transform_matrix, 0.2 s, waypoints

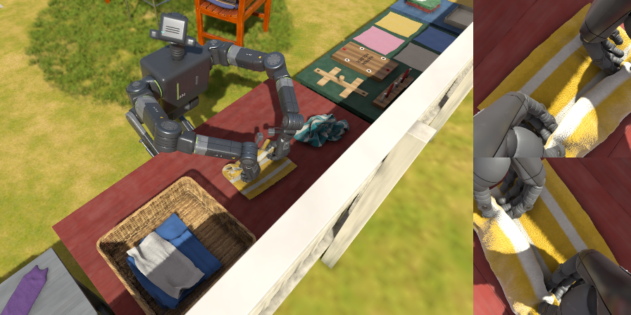R 543 -78 823, -68 0 -74, 69 34 -64, 11, tips 17 34 124, 21 61 126, 4 58 126, -13 61 123, -30 63 111. L 561 74 822, -68 0 -74, -69 34 64, 13, tips 16 -34 123, 21 -64 125, 4 -61 125, -14 -63 123, -30 -65 111. Base. Camera 1072 -704 1951, -41 45 -79, 72 69 2
right matrix: -0.251 0.691 -0.677 0.543 0.940 0.342 0.001 -0.078 0.233 -0.636 -0.736 0.823; gripper: 0.011; thumb: 0.017 0.034 0.124; index: 0.021 0.061 0.126; middle: 0.004 0.058 0.126; ring: -0.013 0.061 0.123; little: -0.030 0.063 0.111
left matrix: -0.256 -0.689 -0.678 0.561 -0.939 0.344 0.005 0.074 0.230 0.638 -0.735 0.822; gripper: 0.013; thumb: 0.016 -0.034 0.123; index: 0.021 -0.064 0.125; middle: 0.004 -0.061 0.125; ring: -0.014 -0.063 0.123; little: -0.030 -0.065 0.111
base: 0.000 0.000 0.000

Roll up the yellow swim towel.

right matrix: -0.275 0.756 -0.595 0.551 0.940 0.342 0.000 -0.079 0.203 -0.559 -0.804 0.837; gripper: 0.047; thumb: 0.014 0.013 0.124; index: 0.021 0.079 0.125; middle: 0.004 0.076 0.125; ring: -0.013 0.077 0.122; little: -0.029 0.077 0.110
left matrix: -0.280 -0.757 -0.591 0.568 -0.939 0.343 0.007 0.074 0.197 0.557 -0.807 0.836; gripper: 0.050; thumb: 0.015 -0.013 0.124; index: 0.021 -0.080 0.125; middle: 0.005 -0.079 0.125; ring: -0.013 -0.078 0.122; little: -0.028 -0.079 0.109
